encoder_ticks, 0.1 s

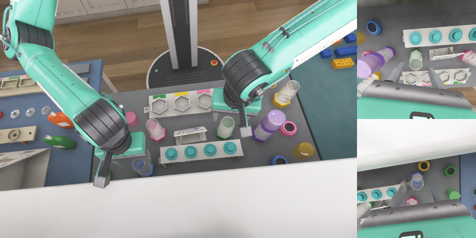R joints 52 28 -56 85 -131 91 -138, 678 -185 147, 17 0 -99, 1 -100 0, 68. L joints 82 28 -104 94 81 -72 54, 583 96 146, 1 -1 -100, -26 -97 0, 68. Torso joints 684. Base. Camera 792 -22 672, -39 -5 -92, 9 99 -9
2636,2372,1416,3014,554,3084,483,68,2981,2362,864,3117,2966,1225,2660,68,684,0,0,2048

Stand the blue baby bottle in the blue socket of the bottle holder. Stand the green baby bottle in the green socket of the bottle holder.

2633,2372,1414,3010,552,3079,482,68,2977,2362,863,3115,2963,1229,2659,68,684,0,0,2048
